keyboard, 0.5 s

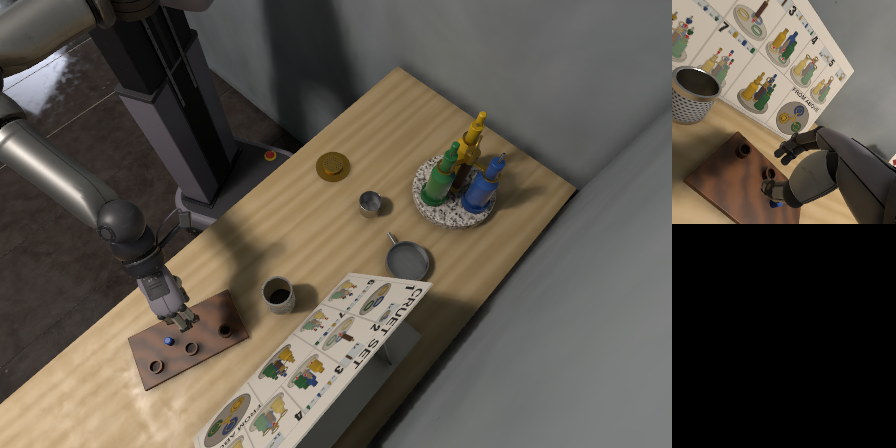R -262 771 186, 8 100 -5, 41 -8 -91, 29, tips 12 19 104, 20 60 105, 5 60 105, -8 34 55. Base. Camera 873, 0 91 42, 100 0 0

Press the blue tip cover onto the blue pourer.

> a38 f34 s27 e3
